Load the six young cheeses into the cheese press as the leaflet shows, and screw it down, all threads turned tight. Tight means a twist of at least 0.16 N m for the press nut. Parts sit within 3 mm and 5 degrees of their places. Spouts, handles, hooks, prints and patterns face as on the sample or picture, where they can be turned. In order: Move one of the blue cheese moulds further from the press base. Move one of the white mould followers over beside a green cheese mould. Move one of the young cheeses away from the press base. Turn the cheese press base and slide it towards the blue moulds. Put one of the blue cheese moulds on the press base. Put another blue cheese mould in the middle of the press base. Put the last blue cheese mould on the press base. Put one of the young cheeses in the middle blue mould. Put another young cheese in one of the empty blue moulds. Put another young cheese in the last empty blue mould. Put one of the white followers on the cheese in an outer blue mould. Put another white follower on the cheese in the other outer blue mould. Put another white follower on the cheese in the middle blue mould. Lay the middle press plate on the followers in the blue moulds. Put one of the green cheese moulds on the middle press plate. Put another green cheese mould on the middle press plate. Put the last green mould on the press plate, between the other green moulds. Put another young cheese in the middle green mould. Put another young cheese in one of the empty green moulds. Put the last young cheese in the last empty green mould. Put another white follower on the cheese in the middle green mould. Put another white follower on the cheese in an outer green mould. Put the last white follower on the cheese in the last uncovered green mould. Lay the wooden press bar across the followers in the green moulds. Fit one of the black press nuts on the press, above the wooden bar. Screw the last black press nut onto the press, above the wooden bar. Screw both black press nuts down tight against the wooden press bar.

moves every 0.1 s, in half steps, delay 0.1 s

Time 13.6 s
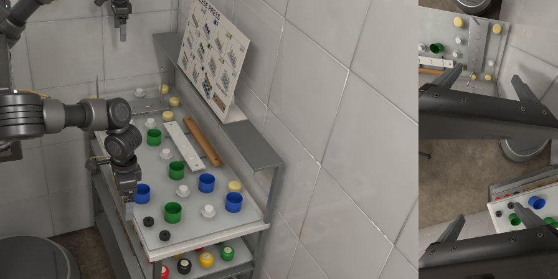C537 R462746499500600500467500594110e411655468 L431718705500600500467500594110e389644656

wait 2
R499500497500498500500
R497500492501496498500
R495502484502494496500
R491504478504492497500
R491506473504490497500
R489508469504488497500e474512473
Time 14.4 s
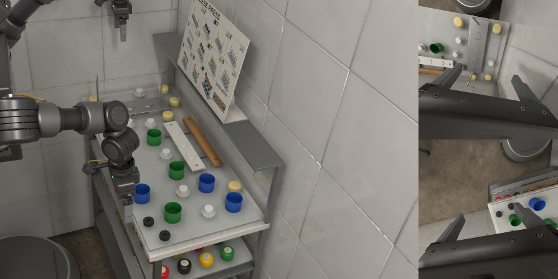C537 R461746495502600502462499593110e408657463 L431718705500600500467500594110e389644656

R487510468505484496500e468516470
R484514467505480494500e465522464
R481520467507478495500
R480526469507476495500
R480532474508472493500
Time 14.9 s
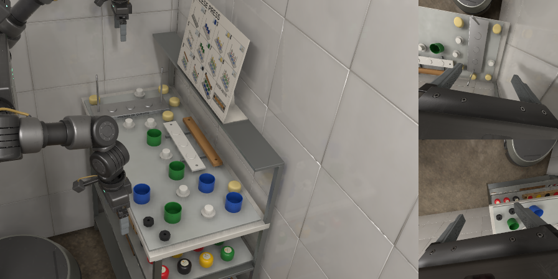C537 R457750487505600508447496585110e399664453 L431718705500600500467500594110e390644656

R479538480509466491500
R479544489509462491500e470562457
R479548498509458491500e476570458
R480552508512456490500e482570466
R484556519510450489500e490576468
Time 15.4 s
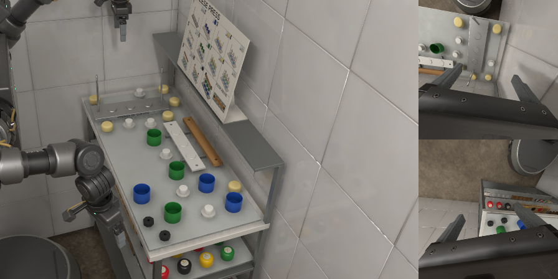C537 R452761484508598519422495563110e391679443 L431718705500600500467500594110e389644656

R486558531511446488500e497584471
R491556543510442485500e507580479
R495554554509438482500e517576489
R499548563508434480500e527574496
R500544570509430478500e533574501
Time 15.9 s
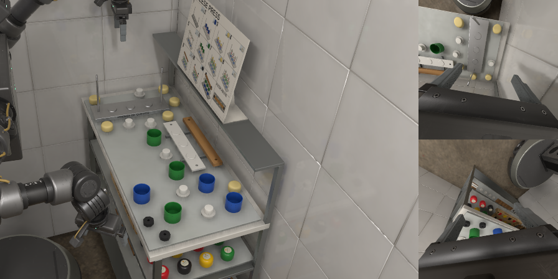C537 R449775494508594532401503516110e394700438 L431718705500600500467500594110e389644656

R502538578506426476500e545568505
R504532579505426473500e551554515
R504524579503424472500e553546519
R506518580500422469500e556540522
R506512575499424468500e561528530 Le501500498
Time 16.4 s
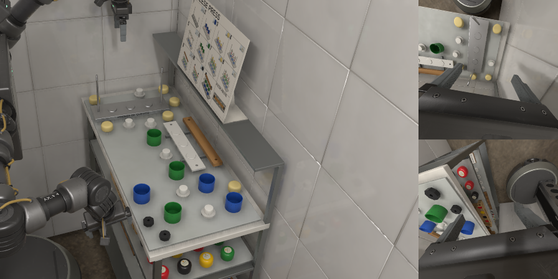C537 R450784514504591541416525453110e407714442 L431718705500600500467500594110e389644656

R509506570497424467500e563514531
R510500564493422465500e565502536 Le503500499
R510498559491422466500e564494538
R511494548490428468500e558484537 Le500504500
R511490540489434469500e551476536 Le500504500
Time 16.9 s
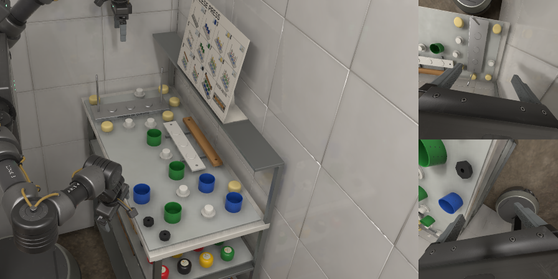C537 R452785530504592539474538411110e423714451 L431718705500600500467500594110e390644655

R510488532486436470500e548472534
R512486524485438472500e542466536
R511486517484444474500e534462529
R514484512483450476500e531460532
R512484506484454478500e524460528
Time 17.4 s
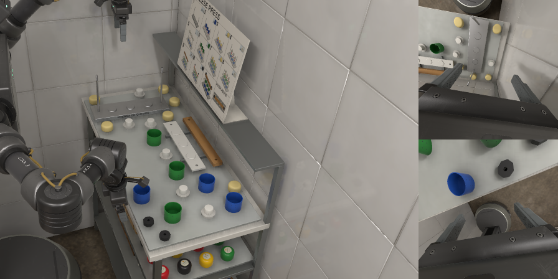C537 R455782537509595530533525409110e433706460 L431718705500600500467500594110e390644655

R514484503485458481500e519466524
R513486500485464481500e516466522
R511488497488470485500e510470519
R511488497489476487500e508472515
R508490497491480491500e506476514
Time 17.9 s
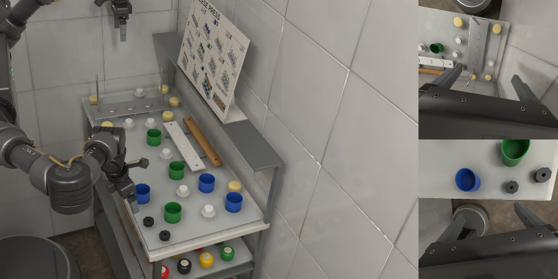C537 R459778537516596521564507423110e436697465 L431718705500600500467500594110e390644656

R505492498492486494500
R503494499496492495500
R501498498
hold
R500500500500500500500
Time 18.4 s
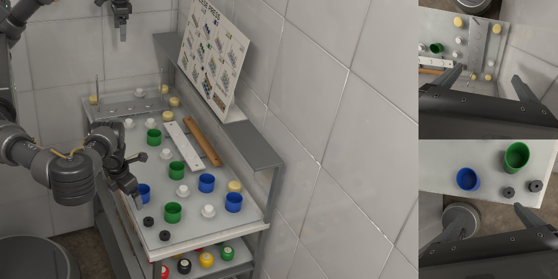C537 R460777537518597518571500429110e437695466 L431718705500600500467500594110e390644656

hold
hold
B499500500
B492500497
B480500491
B466500485
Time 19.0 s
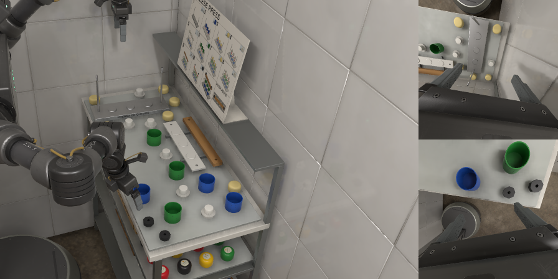C537 R458777536518597518570500429110e432695464 L431719704499600500467500595110e387644654

B455501480
B446501476
R495496497 L495496497 B440502474
B437502474
R500500500 B438502474
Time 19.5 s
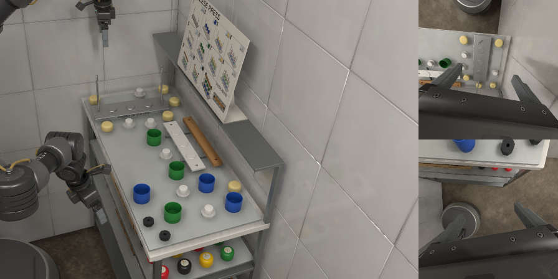C537 R427777517520597517564500423110e393695447 L414718687500600500476500597110e365644640

R500500500 B442501477
B450501480
B459501483
R507502504 B471500487
B484500494
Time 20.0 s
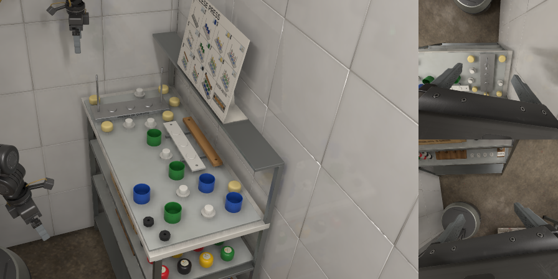C537 R394776501522596515558500418110e359695435 L395717672500600500483500599110e345644630

L507504504
hold
R504502502
hold
hold
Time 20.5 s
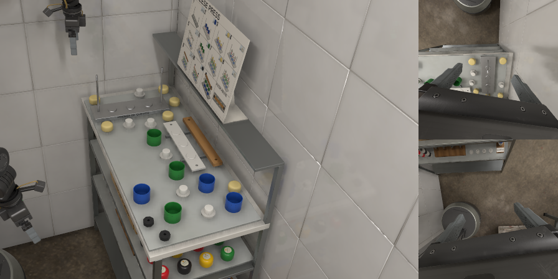C537 R393777500521597515557500418110e358695435 L394718671500600500484500599110e344644629

hold
hold
hold
hold
hold
